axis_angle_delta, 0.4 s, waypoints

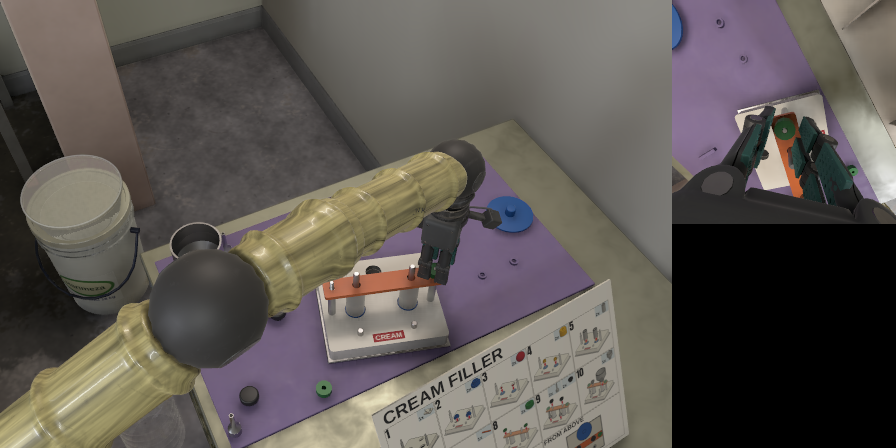R 937 -344 152, 0 0 -100, -92 -40 0, 34. Base. Camera 306 -736 1132, 45 45 -77, 71 -70 0

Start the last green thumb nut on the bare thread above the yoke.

position: -4.2 0.1 3.9; rotation: -0.02 -0.10 0.99 0.8
